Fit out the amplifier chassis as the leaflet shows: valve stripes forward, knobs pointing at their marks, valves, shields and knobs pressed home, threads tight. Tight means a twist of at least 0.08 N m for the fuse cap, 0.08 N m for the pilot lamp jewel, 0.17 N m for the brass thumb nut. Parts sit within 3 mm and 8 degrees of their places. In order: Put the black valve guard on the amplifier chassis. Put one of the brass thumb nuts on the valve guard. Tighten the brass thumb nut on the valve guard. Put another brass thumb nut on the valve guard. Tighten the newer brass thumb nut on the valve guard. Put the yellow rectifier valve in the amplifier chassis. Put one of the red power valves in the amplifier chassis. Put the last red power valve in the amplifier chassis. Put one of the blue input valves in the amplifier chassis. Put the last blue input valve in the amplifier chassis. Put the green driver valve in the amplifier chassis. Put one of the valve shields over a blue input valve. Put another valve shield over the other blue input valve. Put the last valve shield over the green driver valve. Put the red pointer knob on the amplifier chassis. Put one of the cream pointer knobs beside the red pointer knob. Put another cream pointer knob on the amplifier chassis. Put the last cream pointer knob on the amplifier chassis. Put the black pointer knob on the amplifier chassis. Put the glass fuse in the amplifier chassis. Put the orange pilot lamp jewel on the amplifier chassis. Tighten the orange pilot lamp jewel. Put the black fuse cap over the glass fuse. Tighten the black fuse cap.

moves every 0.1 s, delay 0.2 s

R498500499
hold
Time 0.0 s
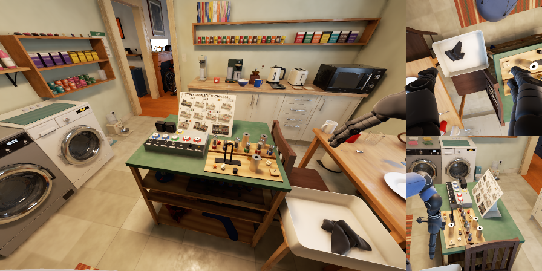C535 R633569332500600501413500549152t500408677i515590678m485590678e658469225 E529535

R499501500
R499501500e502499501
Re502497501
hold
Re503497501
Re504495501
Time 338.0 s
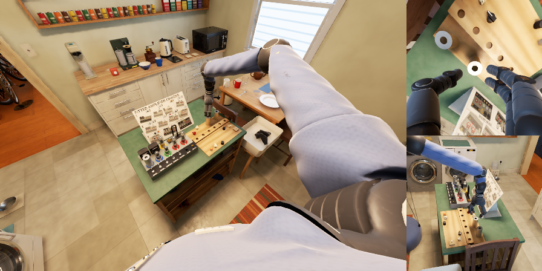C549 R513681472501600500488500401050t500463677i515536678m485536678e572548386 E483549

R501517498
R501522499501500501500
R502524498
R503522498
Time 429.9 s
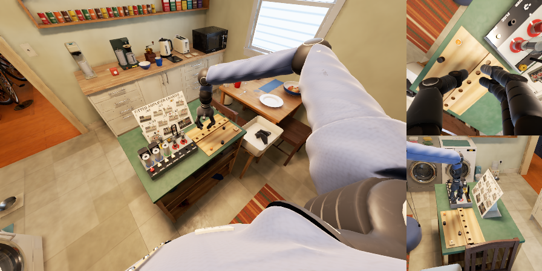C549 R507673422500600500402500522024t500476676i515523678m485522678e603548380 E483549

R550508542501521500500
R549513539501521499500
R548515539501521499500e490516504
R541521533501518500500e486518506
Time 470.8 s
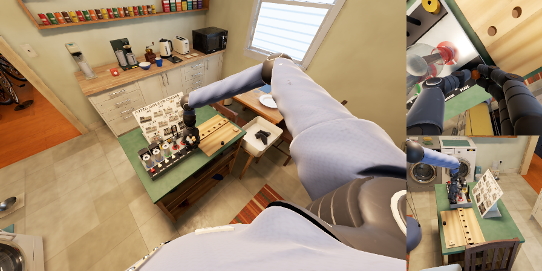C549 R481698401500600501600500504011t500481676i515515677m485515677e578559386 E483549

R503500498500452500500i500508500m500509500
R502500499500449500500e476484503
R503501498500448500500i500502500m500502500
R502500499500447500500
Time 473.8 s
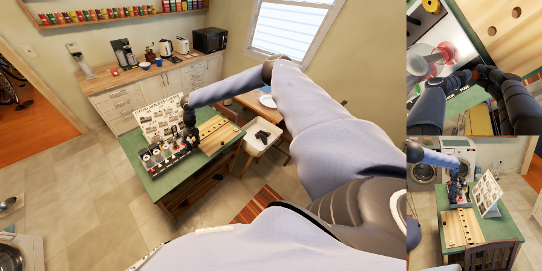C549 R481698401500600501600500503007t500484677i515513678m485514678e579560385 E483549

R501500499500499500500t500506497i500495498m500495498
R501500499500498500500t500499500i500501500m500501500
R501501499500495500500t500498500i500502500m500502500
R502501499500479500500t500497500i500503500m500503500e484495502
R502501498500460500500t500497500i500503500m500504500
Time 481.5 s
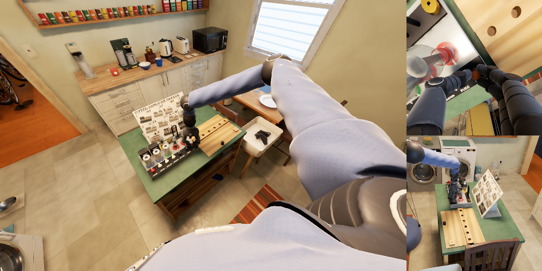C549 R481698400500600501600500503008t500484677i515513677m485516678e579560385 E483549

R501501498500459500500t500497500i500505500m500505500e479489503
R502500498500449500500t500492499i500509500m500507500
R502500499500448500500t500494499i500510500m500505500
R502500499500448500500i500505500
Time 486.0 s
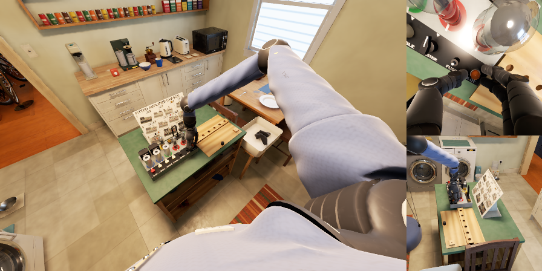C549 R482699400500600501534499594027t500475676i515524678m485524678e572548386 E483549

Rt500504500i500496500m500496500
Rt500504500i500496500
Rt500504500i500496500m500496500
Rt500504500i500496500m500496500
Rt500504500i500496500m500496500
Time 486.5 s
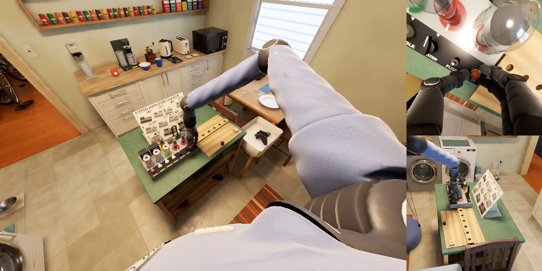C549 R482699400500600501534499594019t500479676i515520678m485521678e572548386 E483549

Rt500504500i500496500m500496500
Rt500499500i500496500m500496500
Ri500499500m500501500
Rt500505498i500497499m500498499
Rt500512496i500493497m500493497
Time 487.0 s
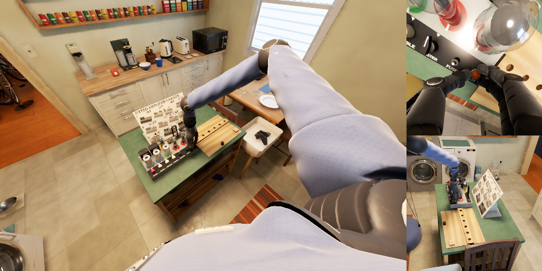C549 R482699400500600501534499594013t500481677i515515678m485516678e572548386 E483549

Rt500512496i500492497m500492497
R501501499500501500500t500508497i500495498m500494498
R501500500500517500500t500509497i500494498m500494498
R501500500500537501500m500493498
R501501500500549501500t500510496i500493497e497521501
R501501501500552500500t500511496i500491497m500491497
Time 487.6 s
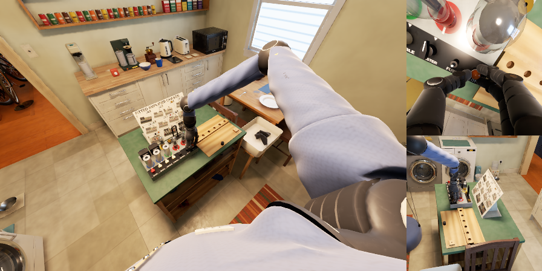C549 R481699400500600501549499587009t500484676i515514678m485516677e572549386 E483549

R500501501500552500500t500513494i500490496m500490496
R501501501501552500500
R501501500501541500500t500514494
R501500500500521500500
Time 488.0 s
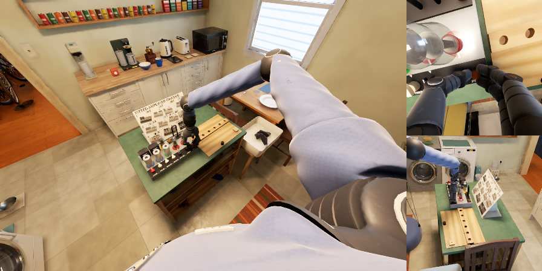C549 R481698400500600501595500531008t500484676i515514677m485515677e576556386 E483549

hold
hold
Rt500510496i500493497m500492497
R502500499501499501500t500503499i500497499m500497499
R502500499501498501500t500499500i500501500m500501500
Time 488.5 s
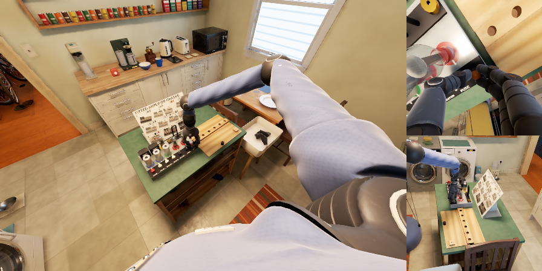C549 R481698401501600501600499503008t500484676i515514677m485515677e578560386 E483549

R502501499500495500500t500498500i500502500m500502500
R501501499500478500500t500497500i500503500m500504500
R501500498500460500500t500497500i500504500m500505500
R502500498500451500500t500494500i500508500m500508500e478484503
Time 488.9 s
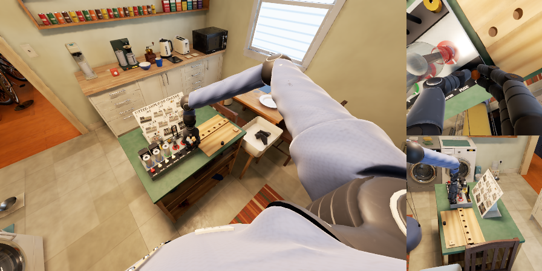C549 R481698401500600501600500510012t500481677i515516678m485517677e578560385 E483549

R502500498500449500500m500505501
R502500499500448500500
R502500498500449500500
R503500499500465500500
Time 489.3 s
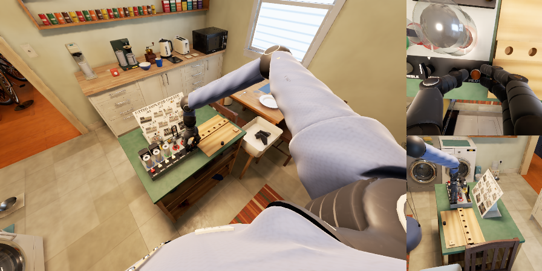C549 R481699400500600501569499572025t500476677i515523678m485524678e575553386 E483549

R503500499500485500500
R502501499
hold
Rt500502500i500499501m500497500
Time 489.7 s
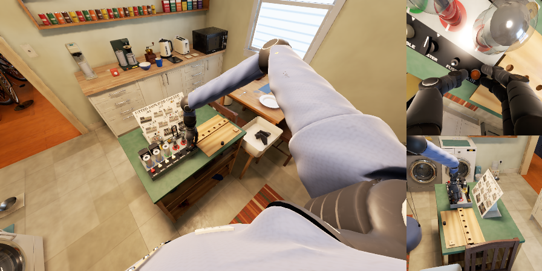C549 R482699400500600501534499594026t500475677i515524678m485524678e572548386 E483549

Rt500505500i500496501m500495500
Rm500495500
Rt500505500i500494500m500495500
Rt500505500i500494500m500495500
Rt500505500i500494500m500494500
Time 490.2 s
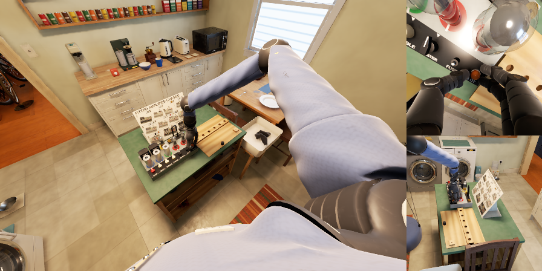C549 R481699400500600501534499594019t500479677i515521679m485520678e572548386 E483549

Rt500499500i500494500m500499500
Rt500502499i500498499m500497499
Rt500508497i500494497m500494497
Rt500513495i500492496m500491496
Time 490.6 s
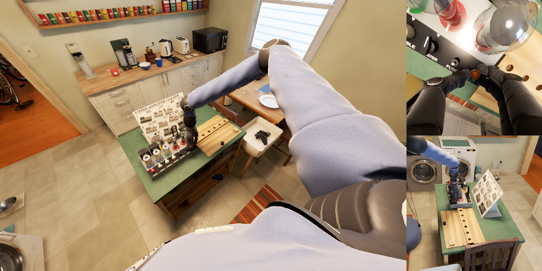C549 R481699400500600501534499594012t500482677i515516679m485516679e572548386 E483549

R501500499500501500500
R501500499500517500500
R501500500500537500500t500510496
R501500500500549500500
R501500500500552500500t500511495i500492497m500491497e496520500
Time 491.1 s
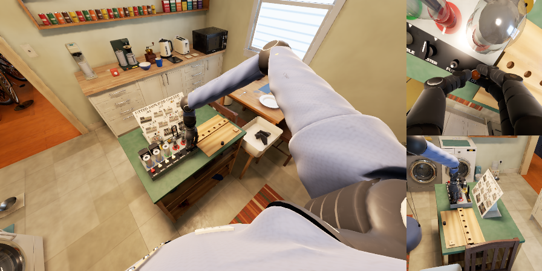C549 R481699400500600501549499587008t500484676i515514678m485515678e573549386 E483549

R501501500500552501500t500513494i500491496m500490496
R501501500501552500500t500514494m500489496
R501500500500541500500
R501500499500520500500i500491497
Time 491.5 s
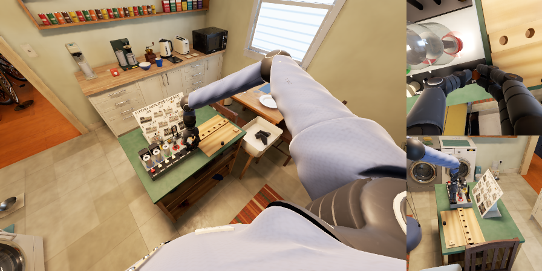C549 R481699400500600501595500530008t500484676i515514677m485515677e577557386 E483549

hold
Rt500512495i500493498m500492497
Rt500513495i500492497m500490497
Rt500507497i500496498m500495498
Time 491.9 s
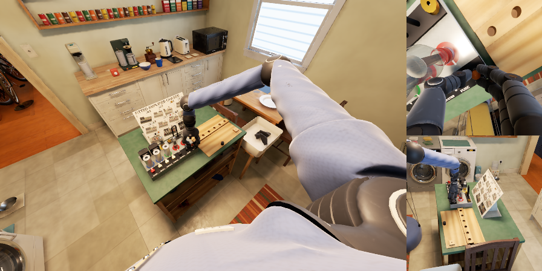C549 R481699401500600501600499503008t500484676i515514677m485515677e578561385 E483549

Rt500500499i500499500m500499500
R501500499500499501500t500498500i500501500m500501500
R501500499500498501500t500498500i500503500m500503500
R501501499500487500500t500497500i500504500m500504500
R502501498500468500500t500494500i500508500m500507500
R502501498500454500500t500494500i500508500m500508500e479485503
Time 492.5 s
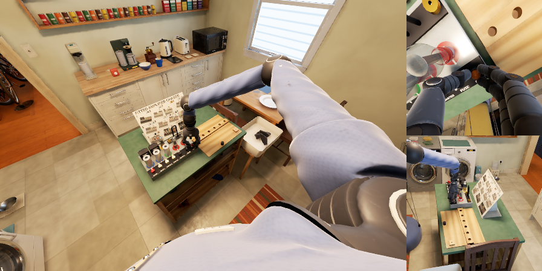C549 R481699401500600501600500506013t500481676i515516678m485517678e579561385 E483549

R503501498500449500500
R502499499500448500500i500502500m500502500
R502500498500448500500
R502500499500456500500m500499500
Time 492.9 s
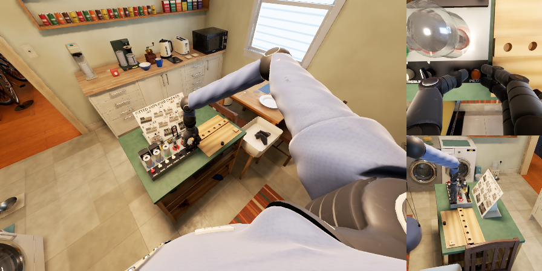C549 R481700400500600501576499565027t500475676i515524678m485525678e575555386 E483549

R503500500500475500500
hold
R502501499
hold
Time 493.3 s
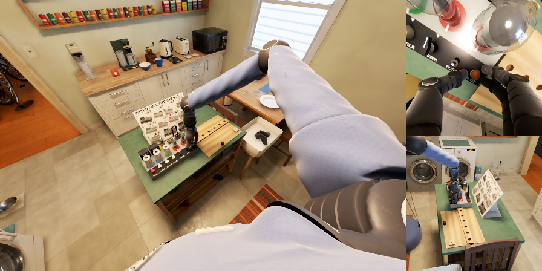C549 R482699400500600501534499594027t500475676i515524678m485524678e572549386 E483549

hold
Rt500502500i500499500m500498500
Rt500504500i500496500m500496500
Rt500504500m500496500
Rt500504500i500496500m500496500
Rt500504500i500496500m500496500
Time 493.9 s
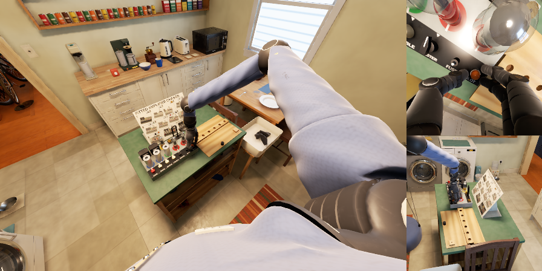C549 R481699400500600501534499594023t500477676i515523678m485522678e572549386 E483549

Rt500504500i500496500m500496500
Rt500504500i500496500m500496500
Rt500499500i500496500m500495500
Ri500496501m500501500
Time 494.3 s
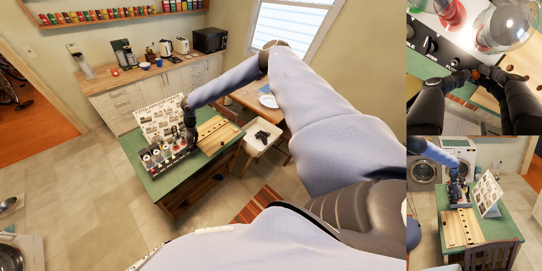C549 R481699400500600501534499594014t500481676i515518678m485518678e572549386 E483549

Ri500496501m500501500
Rt500502500i500499500m500498500
Rt500507498i500497498m500494498
R501501499500501500500t500510497i500494497m500491497
R501501499500517500500t500510496i500493497m500491497
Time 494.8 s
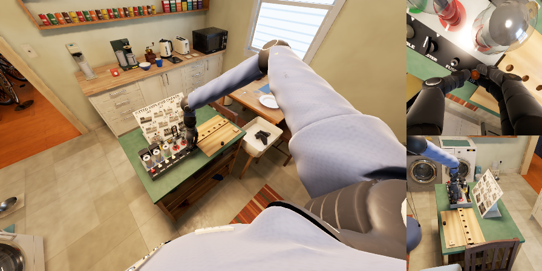C549 R481699400500600501534499594012t500481677i515514679m485517679e572549386 E483549

R501500499500537500500
R501500500500549500500t500510496i500493497m500490497
R501500500500552500500t500511496i500491497m500489496e497523500
R501500500501552500500t500513495m500488496
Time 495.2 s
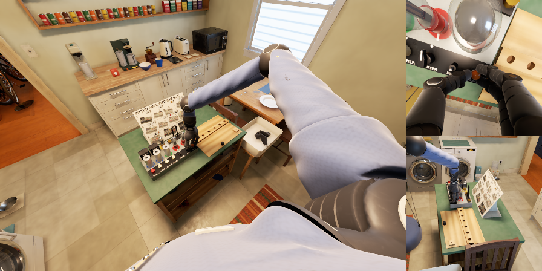C549 R481699400500600501564499577009t500483676i515513678m485515678e574552386 E483549

R500500500501552501500t500514494i500491496
R501501500500541501500m500488495e494517500
R501501499500520500500
R500500499500505500500
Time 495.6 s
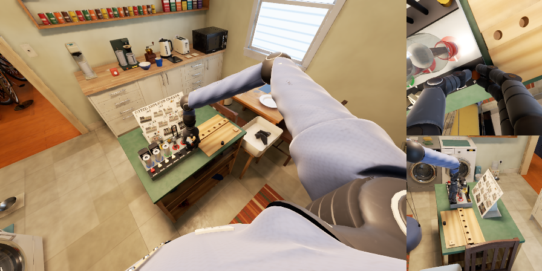C549 R481698400500600501599500513008t500484676i515512677m485515678e578559386 E483549

hold
R501500499
Rt500507497i500495498m500494498
Rt500500501i500499500m500499500
R501500499500499500500t500498500i500501500m500501500
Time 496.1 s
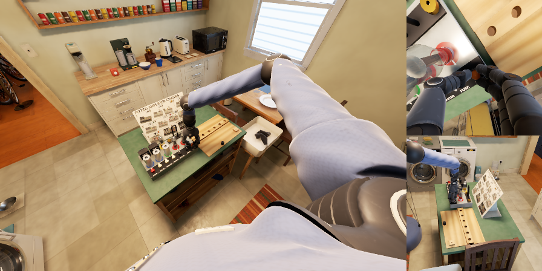C549 R481698401501600501600499503007t500484676i515513677m485515678e578560385 E483549

R501501499500498500500t500497500i500503500m500503500
R501501498500487500500t500497499i500504499m500504499
R502501498500468501500t500494500i500509500m500507500
R502500498500454500500i500509500m500507500
R503500498501449500500i500508500m500504500
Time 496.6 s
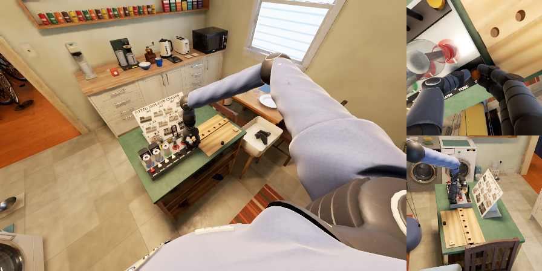C549 R481698400500600501599499517016t500480676i515517677m485519678e577559386 E483549

R502500498500449500500i500503500e477485503
R503500499500448500500t500499500i500500501
R502500499500456500500
R502500499500476500500
